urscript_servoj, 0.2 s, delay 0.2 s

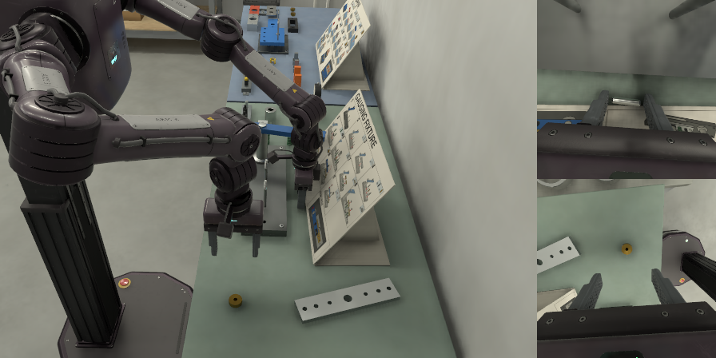R joints 108 65 -127 114 -68 -1 46, 408 -314 1042, -1 0 -100, -100 1 1, 72. L joints 68 -8 -111 26 -63 6 126, 569 35 876, 0 0 -100, 4 100 0, 51. Torso joints 902. Base. Camera 464 -946 1754, 1 77 -64, 100 1 3
servoj([1.8790, 1.1407, -2.2101, 1.9834, -1.1932, -0.0224, 0.8078]) # right
rq_move(88) # right
servoj([1.1951, -0.1378, -1.9340, 0.4468, -1.0983, 0.0968, 2.2075]) # left
rq_move(137) # left
set_torso([0.902])
set_base([0.000, 0.000, 0.0000])

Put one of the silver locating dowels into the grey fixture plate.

servoj([1.1875, -0.1520, -1.9418, 0.4185, -1.0962, 0.1080, 2.1979]) # left
rq_move(230) # left
set_base([0.000, 0.000, -0.0002])
